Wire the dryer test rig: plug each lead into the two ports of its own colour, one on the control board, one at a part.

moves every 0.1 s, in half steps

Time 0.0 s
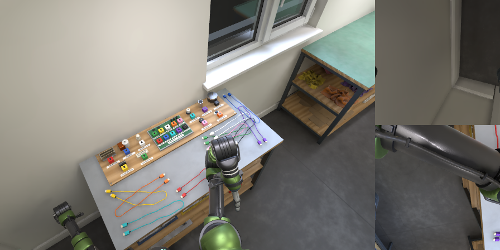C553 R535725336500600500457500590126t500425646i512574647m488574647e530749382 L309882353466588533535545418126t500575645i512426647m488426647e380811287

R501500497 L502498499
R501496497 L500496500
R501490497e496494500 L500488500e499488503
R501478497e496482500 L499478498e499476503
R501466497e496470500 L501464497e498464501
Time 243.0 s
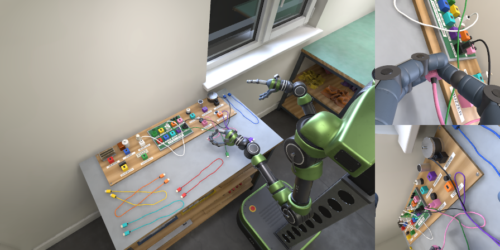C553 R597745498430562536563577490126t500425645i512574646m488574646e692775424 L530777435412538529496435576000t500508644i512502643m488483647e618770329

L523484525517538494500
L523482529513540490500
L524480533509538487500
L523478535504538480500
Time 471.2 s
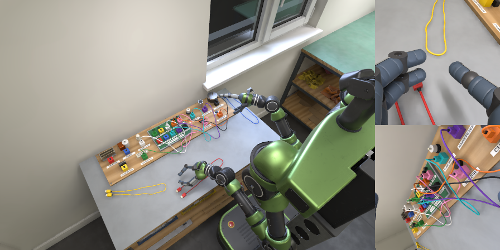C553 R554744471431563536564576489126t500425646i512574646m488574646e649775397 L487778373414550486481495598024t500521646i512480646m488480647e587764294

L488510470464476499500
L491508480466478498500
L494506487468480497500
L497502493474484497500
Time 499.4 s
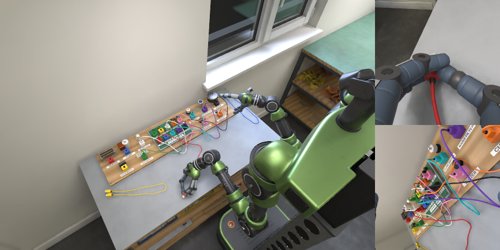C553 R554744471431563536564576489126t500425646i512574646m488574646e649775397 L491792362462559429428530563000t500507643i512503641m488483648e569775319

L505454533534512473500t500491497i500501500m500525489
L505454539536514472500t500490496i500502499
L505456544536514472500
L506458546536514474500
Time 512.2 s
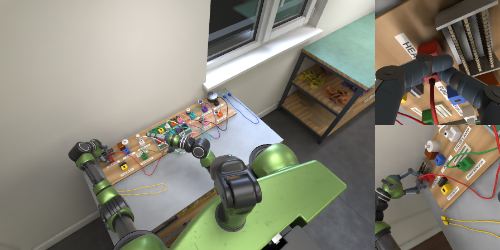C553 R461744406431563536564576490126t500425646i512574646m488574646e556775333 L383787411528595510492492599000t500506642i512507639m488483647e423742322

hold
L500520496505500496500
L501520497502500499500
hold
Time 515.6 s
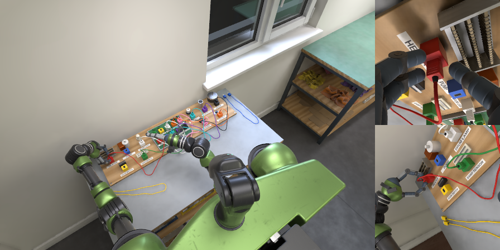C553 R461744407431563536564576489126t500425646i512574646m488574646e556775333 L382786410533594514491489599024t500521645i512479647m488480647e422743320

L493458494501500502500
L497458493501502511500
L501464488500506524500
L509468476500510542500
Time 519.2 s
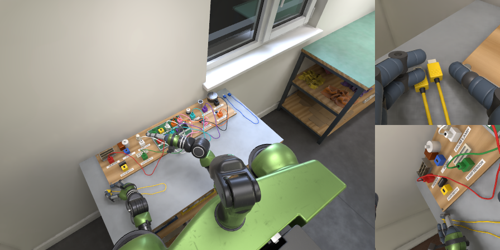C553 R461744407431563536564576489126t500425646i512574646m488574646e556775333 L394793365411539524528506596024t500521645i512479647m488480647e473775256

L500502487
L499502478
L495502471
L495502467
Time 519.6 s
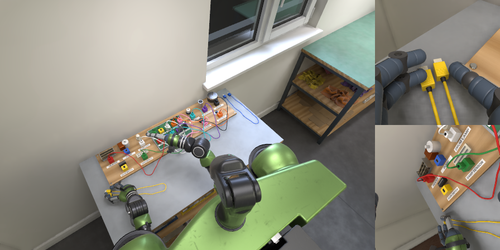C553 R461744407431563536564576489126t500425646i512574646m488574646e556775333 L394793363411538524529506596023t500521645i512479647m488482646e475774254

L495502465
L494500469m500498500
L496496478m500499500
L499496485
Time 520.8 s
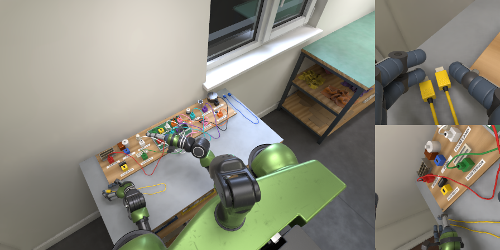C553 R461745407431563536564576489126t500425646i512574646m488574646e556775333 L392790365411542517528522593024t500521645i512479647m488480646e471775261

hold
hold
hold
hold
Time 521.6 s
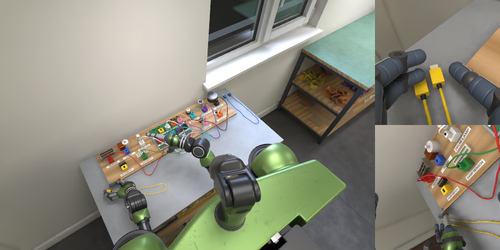C553 R461744407431563536564576490126t500425646i512574646m488574646e556775333 L394791365411541521528513595024t500521645i512479647m488480646e472775259

L511512495522502500500
L505512497
L502510499
L500506500
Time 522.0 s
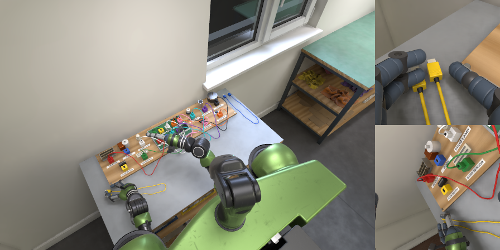C553 R461744407431563536564576489126t500425646i512574646m488574646e556775333 L395793365411539525529506596024t500521645i512479647m488480646e474775255

hold
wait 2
L499504498499498498500m500501500
L499506498
L501504497
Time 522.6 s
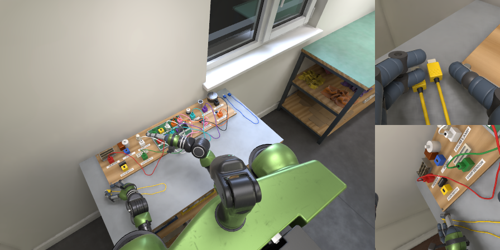C553 R461744407431563536564576489126t500425646i512574646m488574646e556775333 L394793365411539524528506596024t500521645i512479647m488480646e473775256

L500504496
L500502491
L499502485
L498502477m500500501
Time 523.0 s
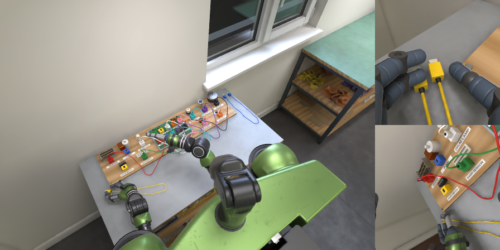C553 R461745407431563536564576489126t500425646i512574646m488574646e556775333 L394793364411539524528506596023t500521645i512479647m488482646e474775255

L496502473m500499501
L495502471m500497501
L495502471m500496501
L495502471
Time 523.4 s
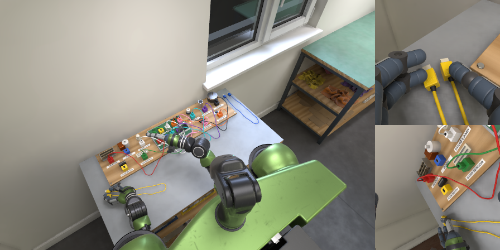C553 R461744407431563536564576490126t500425646i512574646m488574646e556775333 L394793360411539524528506596024t500521645i512479647m488481646e476774252

L498500477
L498500481
L500500487m500501500
hold
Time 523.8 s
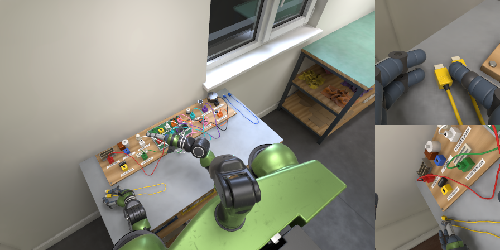C553 R461744407431563536564576490126t500425646i512574646m488574646e556775333 L393794357411539524528506596024t500521645i512479647m488479647e477774250

hold
hold
L498500501489500501500
L496500502478500501500
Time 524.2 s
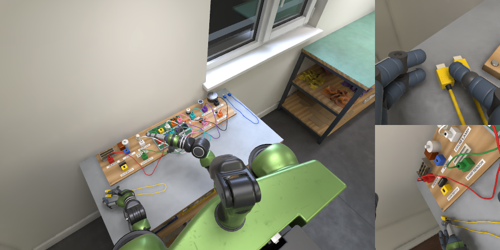C553 R461744407431563536564576490126t500425646i512574646m488574646e556775333 L393794357411540523528509595024t500521645i512479647m488480647e477774250

L495500503472500502500
L496502502471500500500
L497504499478500500500
L498504496
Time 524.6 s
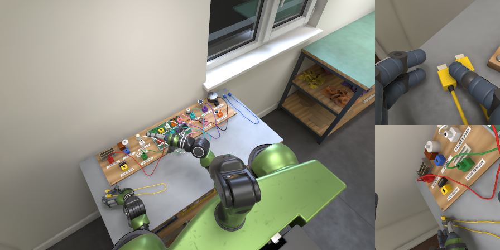C553 R461744407431563536564576489126t500425646i512574646m488574646e556775333 L392794357411542517528523593024t500521645i512479647m488480647e475774254

L500508491
L501510488
L500512482
L500514476
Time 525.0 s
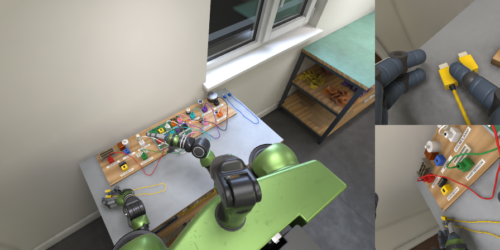C553 R461744407431563536564576489126t500425646i512574646m488574646e556775333 L392795356411542517528524593024t500521645i512479647m488480647e475774253

L498514472
L497514470
L495514471
L496512473t500500501
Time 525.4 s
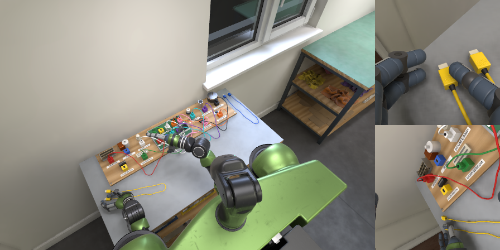C553 R461745407431563536564576489126t500425646i512574646m488574646e556775333 L392795352411542517529523593024t500521645i512479647m488480647e477774251

L497500479
L499490489
L500486513
L502482537
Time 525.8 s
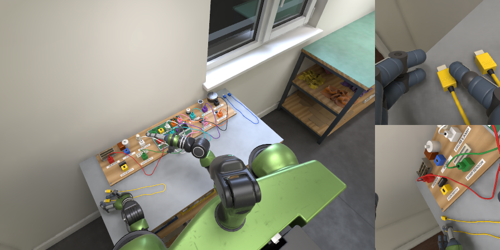C553 R461745407431563536564576490126t500425646i512574646m488574646e556775333 L391794352411543516528524593024t500521646i512479647m488480647e478774250

L503482554
L505482557
L506484559
L506484555
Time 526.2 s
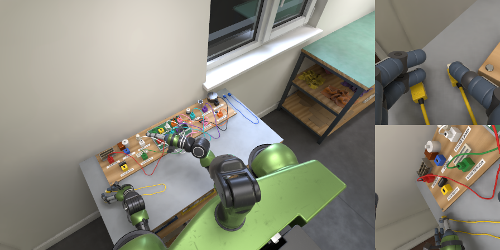C553 R461744407431563536564576489126t500425646i512574646m488574646e556775333 L392791362411543516528524593024t500521646i512479647m488480647e473775258

L505490539
hold
hold
hold
hold
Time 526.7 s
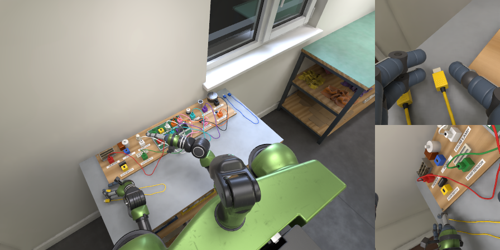C553 R461744407431563536564576490126t500425646i512574646m488574646e556775333 L392790366411543516528524593024t500521646i512479647m488480647e471775262

hold
hold
L499500498
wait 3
L501504497501498502500
L502512495
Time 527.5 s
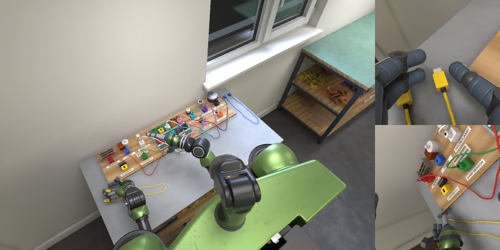C553 R461744407431563536564576489126t500425646i512574646m488574646e556775333 L392790365411542516528524593024t500521646i512479647m488480647e471775262

L502524495
L500532496500498500500
L501532497
L502524499
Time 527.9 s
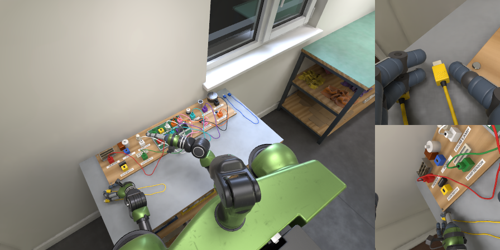C553 R461744407431563536564576490126t500425646i512574646m488574646e556775333 L392795365411542515527524593024t500521646i512479647m488480647e471775261

L502514499
L501508497
L501504497
hold
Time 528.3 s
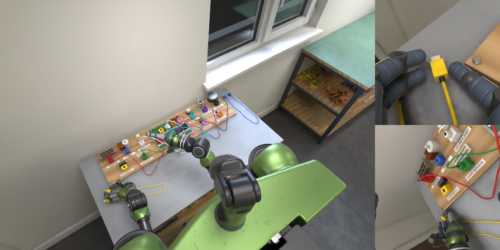C553 R461744407431563536564576490126t500425646i512574646m488574646e556775333 L392797365410542515527524593024t500521646i512479647m488480647e471775261

Lt500494500i500504500m500505500
Li500505500m500506500
Lt500493499i500505500
Lt500493499i500505500m500507499
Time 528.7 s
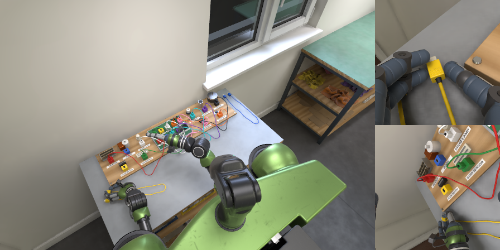C553 R461744407431563536564576490126t500425646i512574646m488574646e556775333 L392797365410542515527525593014t500515646i512484647m488484647e471775261

Lt500494499i500505500m500507499
Lt500499500i500505500m500502499
Lt500501500i500505500
Li500505500
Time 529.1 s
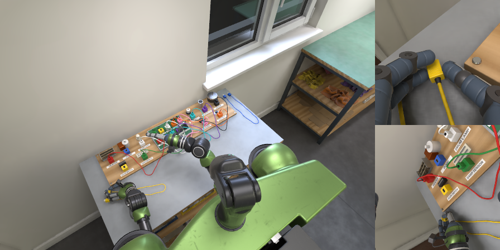C553 R461744407431563536564576489126t500425646i512574646m488574646e556775333 L392797365410542515527524593010t500514646i512490647m488484647e471775261

Li500505500
Li500505500
Lt500492497i500505498m500506498
Lt500477488i500515491m500518492
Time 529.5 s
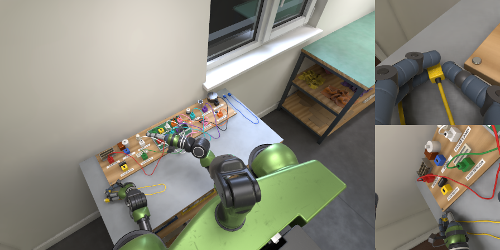C553 R461744407431563536564576489126t500425646i512574646m488574646e556775333 L392797365410542515527524593005t500512645i512496646m488484647e471775261

Lt500466477i500524484m500529485
Lt500467477i500523485m500533482
Lt500472481i500518488m500536480
Lt500474483m500537479
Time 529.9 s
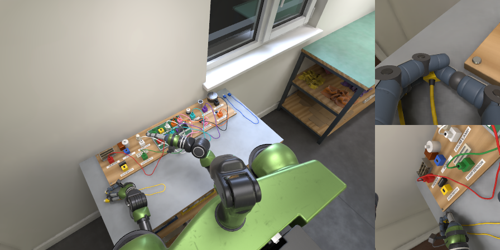C553 R461744407431563536564576489126t500425646i512574646m488574646e556775333 L392797365410542515527525593000t500505641i512503641m488482647e471775261

Lt500475484i500516490
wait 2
L503490496502498495500
L504476494503496488500
L509452491504492476500t500475485m500538478
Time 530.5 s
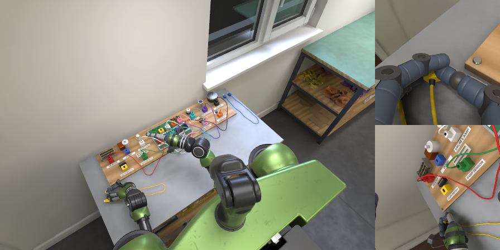C553 R461745407431563536564576489126t500425646i512574646m488574646e556775333 L392796365412544514527524593000t500505641i512504641m488483647e471775261

L515436489507492468500t500477487i500515491m500536480
L524426489508492461500t500482491i500511494m500533483
L528426489509492458500t500487494i500507496m500528486
L529428495511490457500t500492497i500502499m500524489
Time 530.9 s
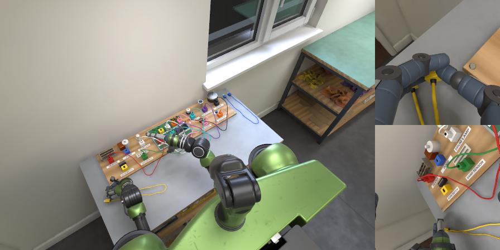C553 R461744407431563536564576490126t500425646i512574646m488574646e556775333 L396785363422561512526514595000t500507642i512503641m488483647e469775265

L528434502511490457500t500492498i500502499m500522490
L527440514511490457500t500488495i500505497m500525488
L522444523511490457500t500490496i500503498m500521490
L518450534511490457500t500488495i500504498m500522490
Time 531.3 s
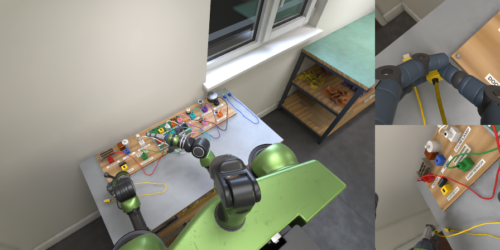C553 R461744407431563536564576489126t500425646i512574646m488574646e556775333 L401775365439578513523501597000t500509644i512503642m488484647e465775274

L513456542509490458500
L511466550508490456500
L508476554506490457500
L505486553505492455500
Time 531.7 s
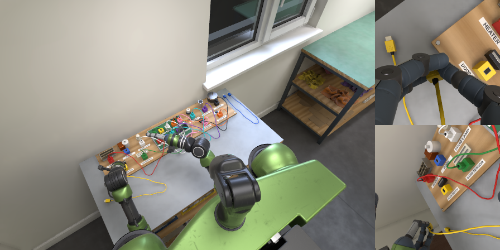C553 R461744407431563536564576489126t500425646i512574646m488574646e556775333 L403769373460590514516492598000t500509644i512503642m488484647e457772288

L503496554505492455500
L501506553506492457500
L501514555506490457500
L500518555506490457500
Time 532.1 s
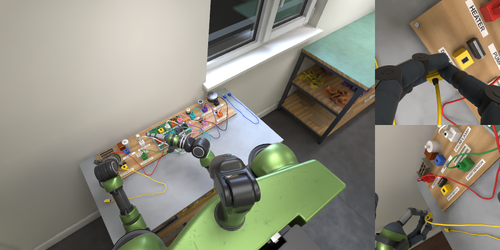C553 R461744407431563536564576489126t500425646i512574646m488574646e556775333 L404770382483597515508486599000t500509644i512503642m488484647e449768297

L501520557505490455500
L500522555505490455500
L498522552506490457500t500487494i500505497m500524488
L497524541506490457500t500488495m500523489
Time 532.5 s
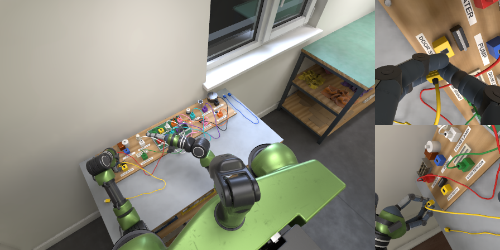C553 R461744407431563536564576489126t500425646i512574646m488574646e556775333 L404774392508598518498482598000t500509644i512503642m488484647e443764303

L497526532505490458500t500485493i500506496m500525487
L499526521504492461500t500489496i500503498m500522489
L499522512503492465500
L500516504502494472500
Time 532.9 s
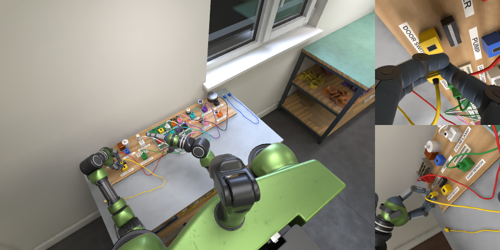C553 R461744407431563536564576489126t500425646i512574646m488574646e556775333 L404778397530593521488482598000t500509644i512503642m488485646e439762305

L498512501502496481500m500522490
L500506500501498488500
hold
hold
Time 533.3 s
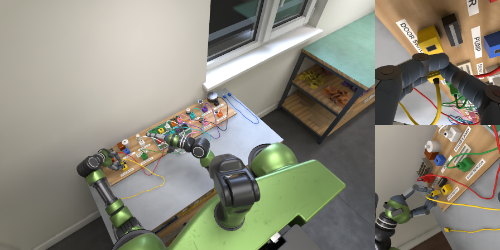C553 R461744407431563536564576490126t500425646i512574646m488574646e556775333 L404780397538590522485483597000t500510645i512503642m488485646e437761305

hold
L502504499501500502500
L503510501499502503500
L503516501499504503500
L504516503499504503500
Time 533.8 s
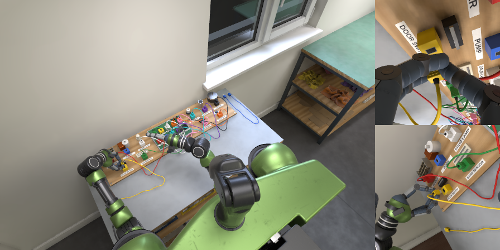C553 R461744407431563536564576490126t500425646i512574646m488574646e556775333 L404782398537590521486483597000t500510645i512503642m488485646e438761305

L503514501
L502512499
L502510499
L502510499
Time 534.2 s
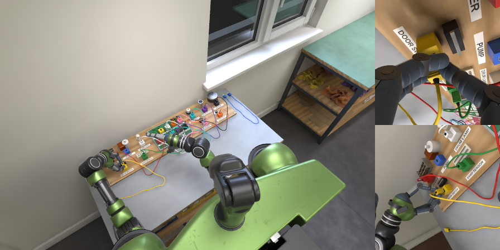C553 R461744407431563536564576489126t500425646i512574646m488574646e556775333 L404784398537591521487483598000t500510645i512503642m488485646e438762304

L502510499
L502510499
hold
L501506497t500485493i500506497m500525488
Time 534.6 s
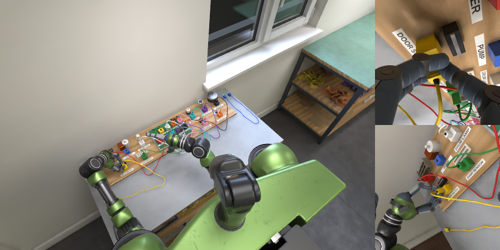C553 R461744406431563536564576490126t500425646i512574646m488574646e556775333 L404785398537591521487483598000t500510645i512503642m488485646e438762304

Lt500481490i500509495m500528485
Lt500477487i500511493m500530483
Lt500474485i500513491m500533481
Lt500472483i500515490m500536479
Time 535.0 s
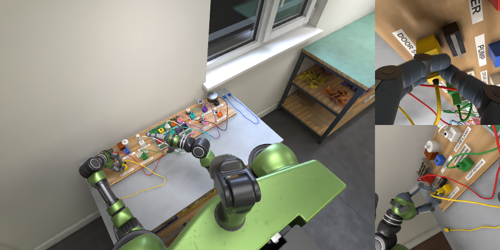C553 R461744407431563536564576490126t500425646i512574646m488574646e556775333 L404785398537591521487483598000t500508644i512505641m488485646e438762304

L501508497500502500500t500471481i500516489m500537477
L501512497501502497500t500471482
L502514499497504499500
L504512503490504507500
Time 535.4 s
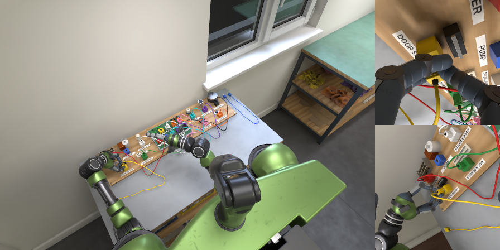C553 R461744406431563536564576490126t500425646i512574646m488574646e556775333 L404786398538590521488483598000t500508643i512506640m488485646e438762304

L506512504485504516500
L509512505485502520500
L508514503488502517500
L504516500
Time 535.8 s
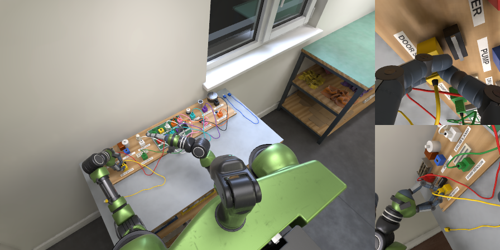C553 R461744406431563536564576490126t500425646i512574646m488574646e556775333 L405786398530594514491489599000t500508643i512506640m488484646e439760307

L501518497501502497500
L496518495508500485500t500473484i500514490
L495518494514500478500
L495516494514500478500
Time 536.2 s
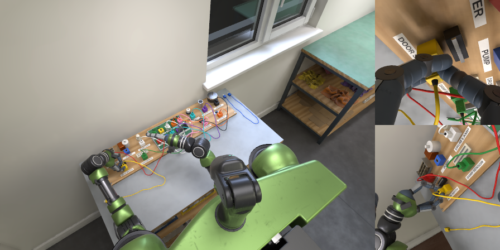C553 R461744406431563536564576490126t500425646i512574646m488574646e556775333 L404787398535592516490486599000t500508643i512506640m488484646e438761306

L496514495511500486500
L498514496505500496500
L502514499495500509500
L505514502487500519500
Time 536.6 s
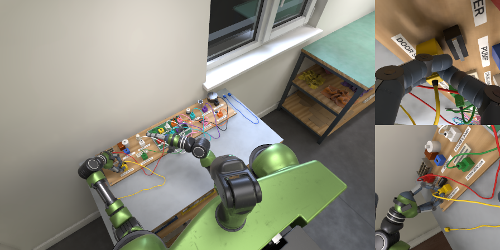C553 R461744406431563536564576490126t500425646i512574646m488574646e556775333 L404787398540589520490483598000t500508643i512506640m488484646e437761305

L509516505482500526500
L509516505481500529500
L509518505484500523500t500469477m500533484
L505518502492500511500
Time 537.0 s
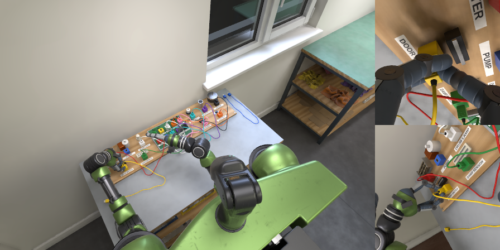C553 R461744406431563536564576490126t500425646i512574646m488574646e556775333 L405787398526596511492491599000t500507642i512506640m488484646e439760308

L504520498501500497500
L500520496507500488500
L499518494509500487500
hold
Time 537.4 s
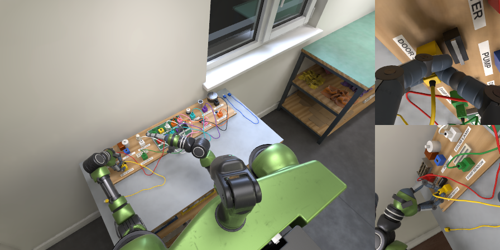C553 R461744406431563536564576490126t500425646i512574646m488574646e556775333 L405788399531594513491489599000t500506641i512506640m488483646e438760307

hold
hold
hold
L503510496
L503504496t500477486i500511493m500527489
